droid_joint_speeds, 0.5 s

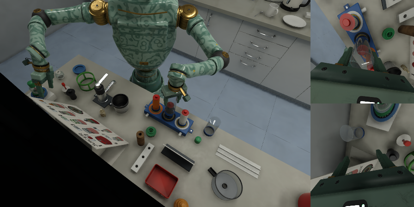R joints 76 83 -67 110 98 -93 -33, 482 -480 178, 32 -15 -93, -94 0 -33, 80. L joints 82 36 -66 99 126 -131 -52, 510 176 176, 0 -2 -100, 37 -93 2, 56. Torso joints 286. Base. Camera 1021 99 898, -57 -1 -82, -5 100 3

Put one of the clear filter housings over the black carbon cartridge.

[0.00, 0.00, 0.00, 0.00, 0.00, 0.00, 0.00, 0.27, -0.05, -0.01, 0.02, -0.01, -0.05, 0.01, -0.02, 0.56, 0.000, 0.000, 0.000, 0.000]
